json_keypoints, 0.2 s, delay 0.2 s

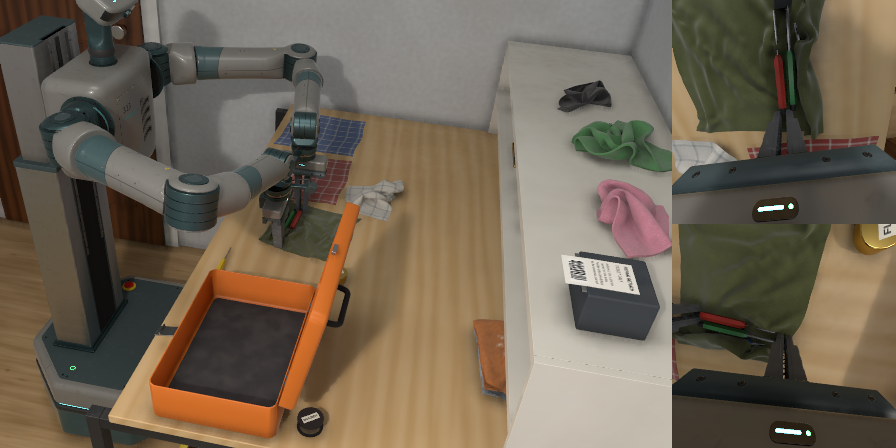R 539 -95 15, 0 14 -99, 0 -99 -14, 3. L 562 80 19, 0 0 -100, -100 0 0, 9. Base. Camera 875 -1472 1068, -11 81 -57, 98 18 6
{"right": {"points": [539.0, -111.0, 133.7, 539.2, -83.3, 16.4, 539.1, -106.4, 13.2]}, "left": {"points": [561.9, 80.1, 138.9, 547.5, 79.7, 18.9, 576.6, 79.6, 18.9]}, "base": [0.0, 0.0, 0.000]}

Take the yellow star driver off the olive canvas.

{"right": {"points": [539.1, -111.5, 128.9, 538.8, -81.7, 11.8, 538.6, -108.4, 8.1]}, "left": {"points": [562.7, 90.6, 141.9, 552.9, 89.8, 21.9, 572.9, 89.8, 21.9]}, "base": [-0.1, -0.2, 0.000]}
